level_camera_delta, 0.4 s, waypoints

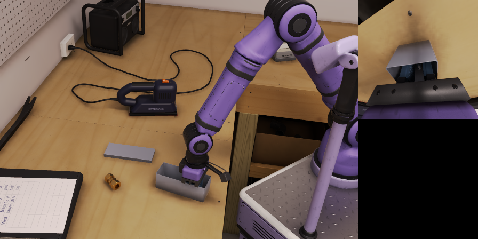R 90 966 1060, 1 100 -1, -38 -1 -92, 20. Camera 986, 3 56 83, 100 -5 0

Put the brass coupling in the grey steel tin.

R500466501500500500500
